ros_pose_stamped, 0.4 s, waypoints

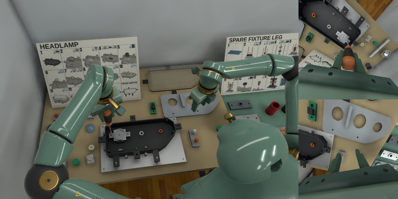R 479 -97 129, 1 0 -100, 27 -96 0, 44. L 520 278 200, 1 1 -100, -19 98 1, 29. Base. Camera 89 314 902, 52 -24 -82, -37 -93 4
right_pose: {position: {x: 0.4786, y: -0.0975, z: 0.1286}, orientation: {x: -0.991, y: -0.135, z: -0.004, w: 0.000}}
right_gripper: {position: 0.0445}
left_pose: {position: {x: 0.5195, y: 0.2782, z: 0.1996}, orientation: {x: -0.093, y: 0.996, z: 0.004, w: 0.004}}
left_gripper: {position: 0.0288}
base: {forward: 0.0000, left: 0.0000, turn_left: 0.000}

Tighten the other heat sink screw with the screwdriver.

right_pose: {position: {x: 0.4788, y: -0.0970, z: 0.1284}, orientation: {x: -0.991, y: -0.135, z: -0.004, w: 0.000}}
left_pose: {position: {x: 0.5195, y: 0.2788, z: 0.2046}, orientation: {x: -0.303, y: 0.953, z: 0.007, w: 0.000}}
left_gripper: {position: 0.0001}
